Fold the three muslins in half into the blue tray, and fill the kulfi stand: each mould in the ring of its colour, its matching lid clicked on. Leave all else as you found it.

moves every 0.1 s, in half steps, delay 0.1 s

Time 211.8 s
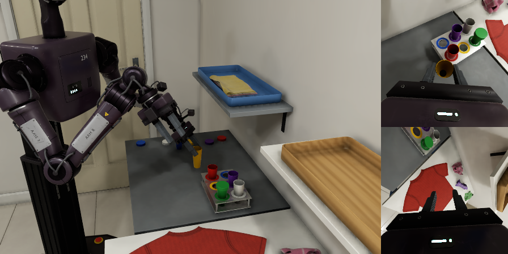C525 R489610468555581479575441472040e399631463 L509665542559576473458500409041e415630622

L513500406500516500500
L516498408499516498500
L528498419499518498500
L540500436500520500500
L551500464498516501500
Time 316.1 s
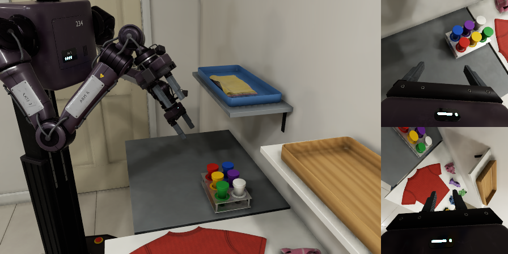C525 R489581468555581479575441472040e399603463 L497650562555582484471500404101e402594632

L476490515501494502500
L485496507
hold
L497498499
hold
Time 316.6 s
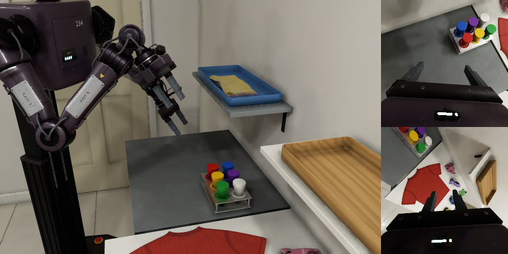C525 R490581468555581479576441471040e400603463 L491648565554583486475500403104e398590636

hold
hold
hold
hold
hold
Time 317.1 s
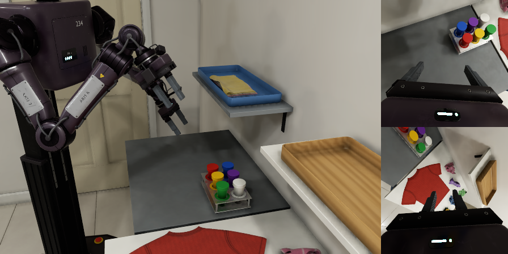C525 R490581468555581479575441472040e399603463 L491648565554583486475500403104e398590636

hold
hold
hold
hold
hold
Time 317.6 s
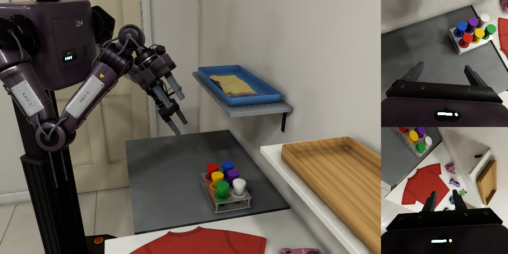C525 R489581468555581479575441472040e399603463 L491648565554583486475500403104e398590636

done
